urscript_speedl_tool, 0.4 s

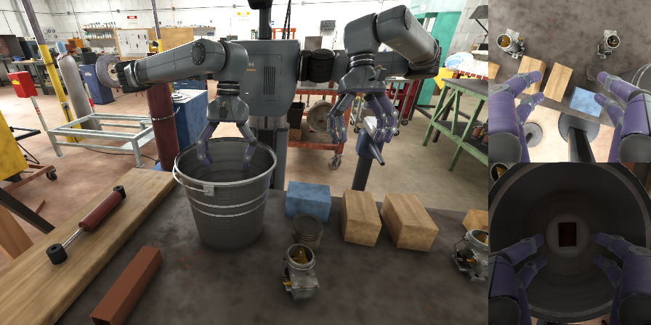R -53 316 595, -5 97 -22, -100 -4 6, 88, tips 22 -53 176, 22 54 176, -22 54 176, -22 -54 176. L 307 248 594, 0 91 -42, -100 -2 -6, 96, tips 22 58 176, 22 -58 176, -22 -58 176, -22 58 176. Camera 558, -1 48 88, 100 1 0

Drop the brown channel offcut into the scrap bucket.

speedl(in_tool([-0.019, 0.043, -0.220, 0.18, 0.24, 0.02]), a=5) # right
rq_move(107) # right
set_thumb([0.000, 0.000, 0.000]) # right
set_index([0.000, 0.000, 0.000]) # right
set_middle([0.000, 0.000, 0.000]) # right
set_ring([0.000, 0.000, 0.000]) # right
speedl(in_tool([0.000, 0.000, 0.000, 0.00, 0.00, 0.00]), a=5) # left
rq_move(93) # left
set_thumb([0.000, 0.000, 0.000]) # left
set_index([0.000, 0.000, 0.000]) # left
set_middle([0.000, 0.000, 0.000]) # left
set_ring([0.000, 0.000, 0.000]) # left
